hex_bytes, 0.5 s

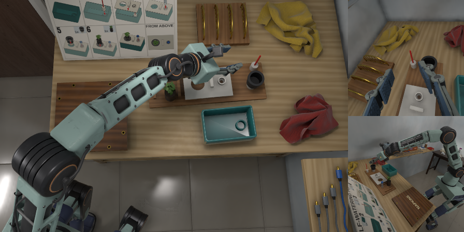R 171 906 412, 68 62 39, 50 0 -87, 55. Base. Camera 1105, 0 97 25, 100 0 0

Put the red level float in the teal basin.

8568FBBD07D97B6811993800800800
